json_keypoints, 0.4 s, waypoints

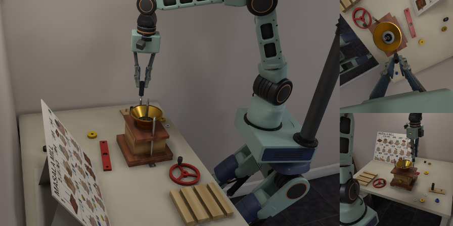R 507 -66 255, 0 -1 -100, 100 -3 0, 17. Camera 648 1057 783, -19 -85 -50, -98 16 11
{"arm": {"points": [506.6, -65.1, 375.1, 488.5, -65.6, 255.0, 525.3, -66.8, 255.1]}}

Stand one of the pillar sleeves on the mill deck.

{"arm": {"points": [506.8, -65.1, 366.6, 493.2, -65.7, 246.6, 520.8, -66.7, 246.7]}}
